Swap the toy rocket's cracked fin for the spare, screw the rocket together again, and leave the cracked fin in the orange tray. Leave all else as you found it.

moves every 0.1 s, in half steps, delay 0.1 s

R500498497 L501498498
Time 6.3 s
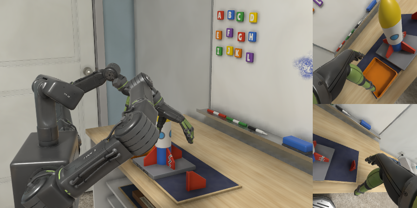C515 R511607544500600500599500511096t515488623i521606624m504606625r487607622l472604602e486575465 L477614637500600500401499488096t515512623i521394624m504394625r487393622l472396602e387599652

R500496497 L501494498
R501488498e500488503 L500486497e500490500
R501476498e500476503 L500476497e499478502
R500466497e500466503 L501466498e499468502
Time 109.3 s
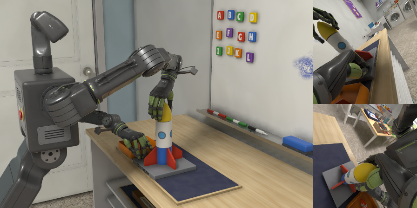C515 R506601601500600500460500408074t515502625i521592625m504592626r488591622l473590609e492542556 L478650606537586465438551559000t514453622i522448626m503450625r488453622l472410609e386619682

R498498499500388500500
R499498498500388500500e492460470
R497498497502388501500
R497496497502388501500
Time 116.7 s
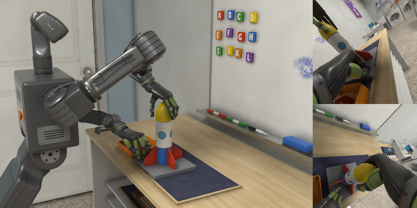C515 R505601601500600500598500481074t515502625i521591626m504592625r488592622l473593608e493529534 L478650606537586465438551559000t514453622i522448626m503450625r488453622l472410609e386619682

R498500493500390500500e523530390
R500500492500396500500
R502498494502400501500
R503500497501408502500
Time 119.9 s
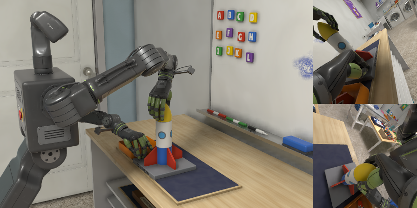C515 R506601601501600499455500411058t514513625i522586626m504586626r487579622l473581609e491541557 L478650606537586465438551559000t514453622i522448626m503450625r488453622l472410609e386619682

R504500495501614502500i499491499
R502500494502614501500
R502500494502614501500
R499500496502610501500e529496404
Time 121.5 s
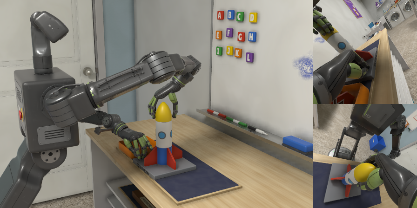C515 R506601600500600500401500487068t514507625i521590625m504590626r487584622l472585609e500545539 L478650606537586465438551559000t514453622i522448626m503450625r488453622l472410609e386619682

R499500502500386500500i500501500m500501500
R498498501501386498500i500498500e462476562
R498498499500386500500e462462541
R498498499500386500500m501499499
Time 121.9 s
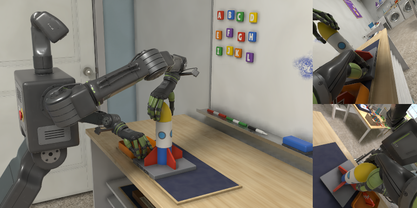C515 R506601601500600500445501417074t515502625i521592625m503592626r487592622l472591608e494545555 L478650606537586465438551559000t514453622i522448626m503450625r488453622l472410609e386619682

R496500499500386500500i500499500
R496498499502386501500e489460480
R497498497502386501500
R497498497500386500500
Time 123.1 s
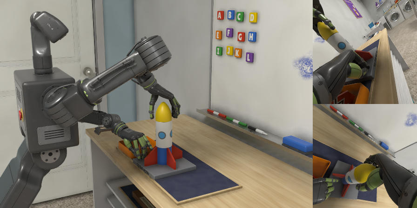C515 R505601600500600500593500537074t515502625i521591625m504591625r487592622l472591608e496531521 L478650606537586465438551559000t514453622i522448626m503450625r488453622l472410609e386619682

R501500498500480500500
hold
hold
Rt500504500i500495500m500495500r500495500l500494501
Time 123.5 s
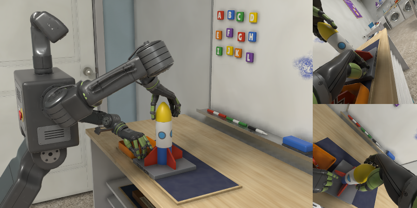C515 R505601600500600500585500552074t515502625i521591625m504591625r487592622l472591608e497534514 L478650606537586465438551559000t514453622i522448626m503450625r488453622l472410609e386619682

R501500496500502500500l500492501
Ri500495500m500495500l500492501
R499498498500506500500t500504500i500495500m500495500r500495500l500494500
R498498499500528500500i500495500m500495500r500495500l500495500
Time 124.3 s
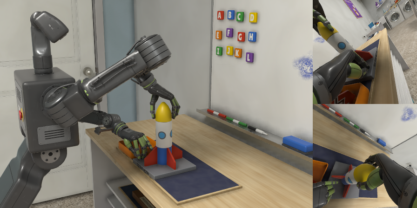C515 R505602600500600500600500510061t515509625i521586625m504585625r487581622l472576609e496531524 L478650606537586465438551560000t514453622i522448626m503450625r488453622l472410609e386619682

R500500500498600499500t501514499i500490500m500494500
R501500498498594499500t501520498i499488499m500493499e480504578
R501500498499586502500m500493499
R501500498500576500500t502520498i499487499m500491499r500497500l500498500
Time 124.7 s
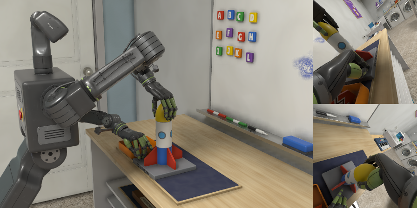C515 R505602601500600500581500442058t515511625i521584625m504585625r487579622l472580609e492530542 L478650606537586465438551559000t514453622i522448626m503450625r488453622l472410609e386619682

R501500496500566500500
R501498496500562500500t502520497
R501500498500560500500
R501500498500560500500
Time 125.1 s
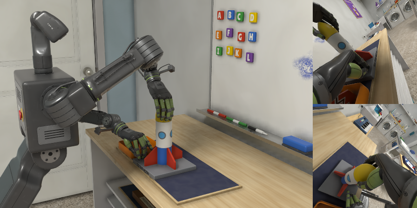C515 R506601600500600500543500410057t515511625i521584625m504584625r487577622l472579609e490534551 L478650606537586465438551559000t514453622i522448626m503450625r488453622l472410609e386619682

R501500496500560500500
R501500498500560500500e499516518
R501498498500560500500
R501500498500560500500
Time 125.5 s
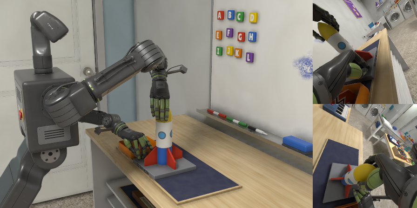C515 R506601600500600500499500400057t515511624i521584625m504584626r487577622l472579609e490538555 L478650606537586465438551559000t514453622i522448626m503450625r488453622l472410609e386619682

R501500498500560500500t503519498r500497499
R499498498500494500500t506519498 L501498498500500500500
Rt509519498
Lt502499500i498505498m501502499r500496500
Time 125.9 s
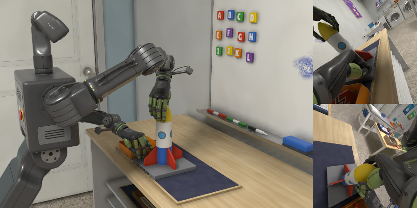C515 R506602600500600499484499401057t515511624i521584625m503584626r487576621l472579609e491540557 L479649606537586465438552559000t514454622i522449626m503450625r488453622l472410609e386619682

Rt502520498r501501500 Lt502497500i498506498
Lt502496499
L498502499t502495498i499507497m500503498
R502500499500508500500r500498500 L498506499t502497499i499507498m500502499
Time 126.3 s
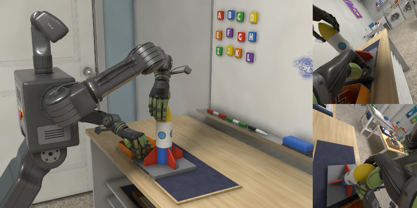C515 R506602600500600500485500401057t516511624i521584625m503584626r488576621l472579609e491540556 L479649606538586465438552559000t514454622i521448626m504450626r488449621l472410609e386619682

R501502496500520500500 L499510498t501503500i500504498m500501499
R501502496500524500500 Li500504499
R501502498500524500500 Lt501501500i500509497m500503499r500504500
R501502498500516500500r500499500 L499508498i499509497
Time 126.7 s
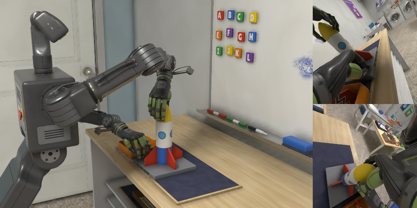C515 R506602600500600500471500404057t515511624i521584625m503584626r487576621l472579609e491541556 L479650606538585464438552559000t514453621i522447626m504449625r488449621l472410609e386619682

R501502498500508500500
Lt502499501i498508497
hold
hold
R501502496500510500500
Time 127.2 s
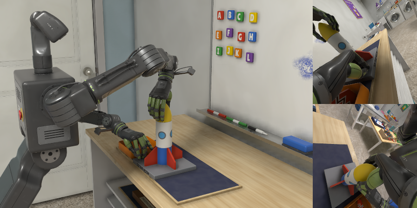C515 R506602600500600500465500406057t515511624i521584625m503584626r487576621l472579609e492542556 L478649606538585464439552559000t514453622i522449626m503450626r488453621l472410609e386619682

R501502496500522500500
R501502496500530500500
R501502498500532500500
R501502498500522500500
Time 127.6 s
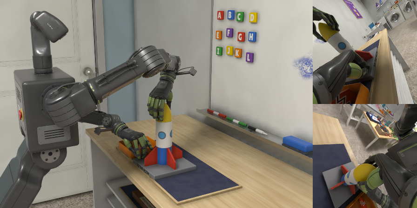C515 R506602600500600500453500412057t514511624i521584625m504584626r487576622l472579609e492543556 L478649606538585464439552559000t514453622i522448626m503450626r488453621l472410609e386619682

hold
hold
R499498498
hold
hold
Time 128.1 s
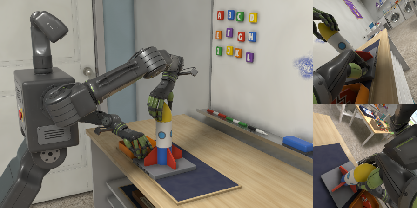C515 R506602600500600500445500417057t513511624i522584626m504584626r487576622l472579609e493543556 L478649606538585464439552559000t514453622i522448626m503450626r488453621l472410609e386619682

hold
Rt505519498 L499506498
R501500498500502500500t503509500i499494500m500496500r500499500 L498490499t502505502i499503499m500498500r499495501
Rt500499500i500501500m500501500r500501500 L495468503t501521504i501485502m500487501r497481503l501499500
R501502498t500498500i500502500m500502500r500503500l500503500 L481444515t501537502i501468501m499470501r499468502
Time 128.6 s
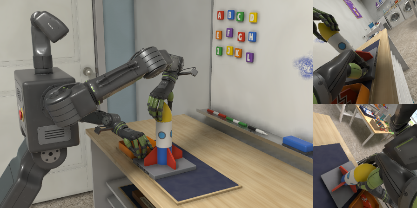C515 R506602600500600500445500417058t513511624i522584626m504585626r487577622l472579609e493543555 L478648606537586465438551559000t514455623i522448626m503449626r487451622l472410609e386619682

R499502498500500500500t500496500i500504500m500504500r500505500l500505500 L466430529502500501500t501537500i500464499m501469500r500464500
R499498498500488500500t501487500i500511500m500511500r500516500l500516498 L454426540506500506500t500525499i498476498m501479499r501474498
R499490498500476500500t501484499i499516499m500516499r500519500l500518496e489486507 L452426542512500514500i498489498m501486498r501488498
R499480498500466500500t501488500i499510500m500510500r500516500e481474509 L457428537520500523500t500504500r501495499
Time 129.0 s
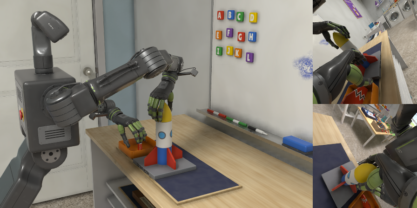C515 R506602600500600499450499414075t513502625i522592626m504593626r487588622l472590609e493543556 L471634614535588468436547561063t515493624i521413626m504417626r487413623l473410609e380610688

R499470496500462500500t501495500l500506497e474464509 L463434531525500527500r501498499
R499452496500468500500m500499500l500502499e468454509 L473448521522500524500
R499434496500480500500i500499500e456444514 L481464515518500518500
R499428496500486500500e445440515 L488480507509500511500
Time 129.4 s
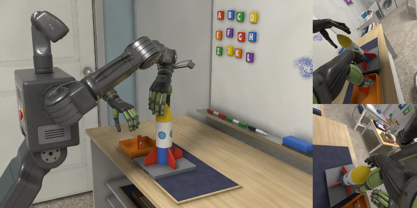C515 R506593600500600499472499404090t514494624i521600626m504600626r487599622l472598606e488535557 L463622621519597483430525567070t515496624i521411626m504411625r488410621l473410609e381598693

R497430489501482498500e446440506
R496438457500468500500e475442459
R497450422500456500500e502446413
R498460403502450501500
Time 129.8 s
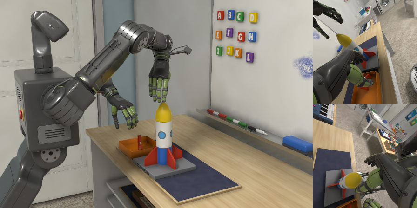C515 R506580595500600499491499400090t515494624i521599626m504599625r487599622l472599605e478522555 L462621622515598485429521567070t515496624i521411626m504411625r488410621l473410609e383596694

R496468403502450501500
R494476423500460500500
R495482448498472499500
R497490474498486499500
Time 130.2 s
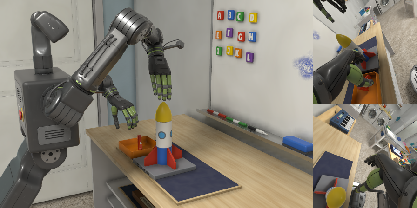C515 R505574576500600501524500403090t515494624i521599625m504599625r487599622l472599605e478512532 L462621621515598485429521568070t515496624i521411626m504411625r488410621l473410609e383596694

hold
hold
hold
R497498495500500500500
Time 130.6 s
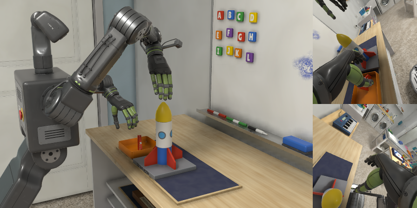C515 R505573575500600500528500404090t515494624i521599625m504599625r487599622l472599605e478511528 L462621622515598485429521567070t515496624i521411626m504411625r488410621l473410609e383596694

R497498495
L499498496
hold
hold
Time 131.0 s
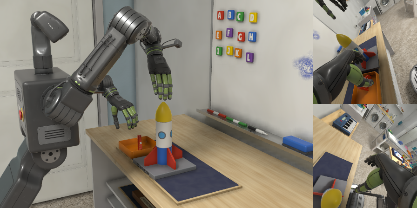C515 R505573574500600500528500404090t515494624i521599625m504599625r487599622l472599605e478511528 L462621622515598485429521567070t515496624i521411626m504411625r488410621l473410609e383596694

hold
L499498496
hold
hold
hold
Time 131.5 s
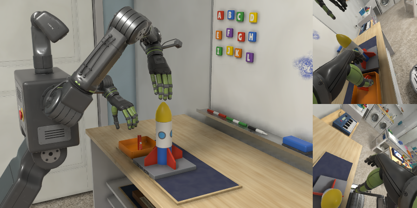C515 R505573574500600500528500404090t515494624i521599625m504599625r487599622l472599605e478511528 L462621621515598485429521567070t515496624i521411626m504411625r488410621l473410609e383596694

hold
hold
hold
hold
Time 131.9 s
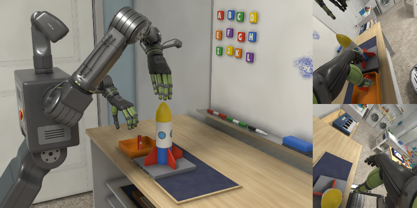C515 R505573574500600500528500404090t515494624i521599625m504599625r487599622l472599605e478511528 L462621621515598485429521567070t515496624i521411626m504411625r488410621l473410609e383596694

hold
hold
hold
hold
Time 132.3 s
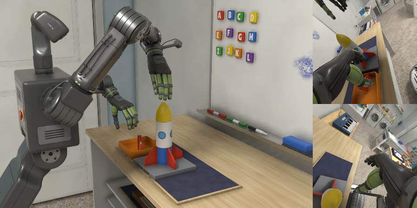C515 R505573574500600500528500404090t515494625i521599625m504599625r487599622l472599605e478511528 L462621621515598485429521567070t515496624i521411626m504411625r488410621l473410609e383596694

done
